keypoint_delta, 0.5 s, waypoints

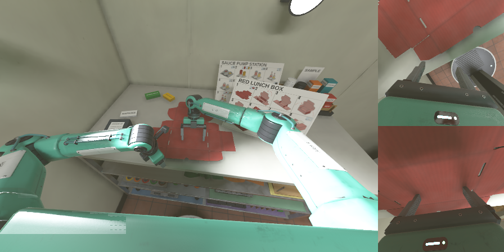R 24 581 438, -2 89 -46, 100 0 -5, 110. L -145 535 287, 4 98 18, 66 11 -74, 80. Base. Head 3 47. Camera 598, 0 74 68, 100 0 0

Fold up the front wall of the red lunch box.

R500513497497500498506500499 L572517472438506472549495520 B500500500
